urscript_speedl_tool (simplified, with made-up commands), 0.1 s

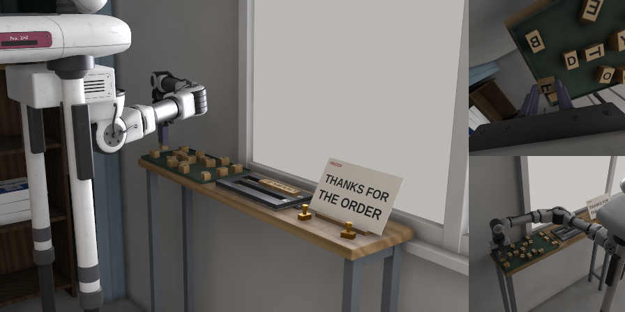R -261 507 2168, 0 100 0, 43 1 -90, 31. Base. Camera 564, 0 25 97, 100 0 0

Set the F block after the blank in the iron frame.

speedl(in_tool([0.003, 0.001, -0.011, 0.00, 0.00, 0.00]), a=5)
rq_move(255)
set_base([0.000, 0.000, 0.00])
